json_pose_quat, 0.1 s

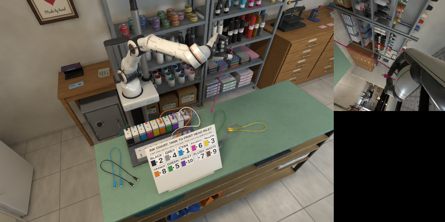R 539 514 1436, 19 93 -31, -98 20 -1, 0, tips 22 52 155, 26 78 158, 9 65 88, -14 62 79, -31 60 72. Base. Camera 1255 -84 1960, -66 20 -73, 36 93 -7
{"arm": {"position": [0.539, 0.514, 1.436], "rotation": [0.456, -0.514, 0.625, 0.370], "gripper": 0.000, "thumb": [0.022, 0.052, 0.155], "index": [0.026, 0.078, 0.158], "middle": [0.009, 0.065, 0.088], "ring": [-0.014, 0.062, 0.079], "little": [-0.031, 0.060, 0.072]}, "base": [0.000, 0.000, 0.000]}

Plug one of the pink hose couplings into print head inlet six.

{"arm": {"thumb": [0.026, 0.065, 0.149], "index": [0.028, 0.066, 0.151], "little": [-0.031, 0.059, 0.072]}}
